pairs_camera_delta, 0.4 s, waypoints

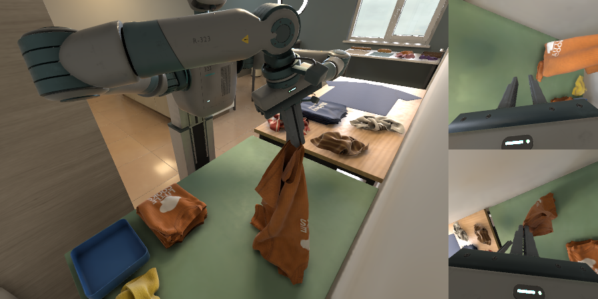R 179 -23 503, 38 68 63, -86 50 -2, 3. L 264 5 820, -2 100 6, -47 4 -88, 30. Base. Camera 699, -4 -82 -57

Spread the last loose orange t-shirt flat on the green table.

R: position x=-1 y=-47 z=-15 rotation rx=+0.4 ry=+11.6 rz=+10.0 grip=+3 | L: position x=+12 y=-10 z=-11 rotation rx=-6.3 ry=+2.0 rz=+9.0 | base forward=+0 left=+0 turn_left=+0.0
